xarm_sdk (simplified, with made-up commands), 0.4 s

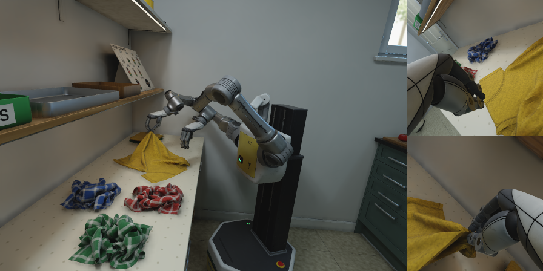R 630 -312 954, 27 0 -96, 96 -2 27, 0, tips 18 47 132, 22 64 135, 8 55 137, -11 53 131. L 470 -64 933, 23 15 -96, -81 -52 -27, 0, tips 18 -46 135, 26 -58 136, 6 -55 135, -11 -55 131. Base. Camera 752 1070 1313, -31 -91 -26, -95 30 7
right.set_servo_cartesian([629.7, -312.1, 953.6, 164.5, -0.1, 88.6])
right.set_gripper_position(0)
right.move_thumb(18.1, 46.5, 132.0)
right.move_index(22.5, 63.9, 134.7)
right.move_middle(7.6, 55.1, 137.0)
right.move_ring(-11.4, 52.7, 131.0)
left.set_servo_cartesian([469.7, -63.8, 932.6, -164.2, -0.1, -57.2])
left.set_gripper_position(0)
left.move_thumb(17.7, -46.1, 134.7)
left.move_index(25.6, -57.5, 135.7)
left.move_middle(6.4, -55.0, 135.4)
left.move_ring(-11.0, -55.3, 131.4)
base.move(0.0, 0.0, 0.0)

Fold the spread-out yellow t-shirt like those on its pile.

right.set_servo_cartesian([629.9, -312.8, 953.0, 164.6, -0.1, 88.5])
right.move_thumb(22.0, 77.3, 115.1)
right.move_index(21.4, 43.5, 125.7)
right.move_middle(5.5, 40.0, 127.9)
left.set_servo_cartesian([465.7, -68.9, 929.4, -165.5, -0.3, -55.9])
left.set_gripper_position(204)
left.move_thumb(13.7, -23.4, 135.1)
left.move_index(26.9, -80.4, 136.7)
left.move_middle(6.4, -78.3, 136.6)
left.move_ring(-11.5, -80.3, 133.0)
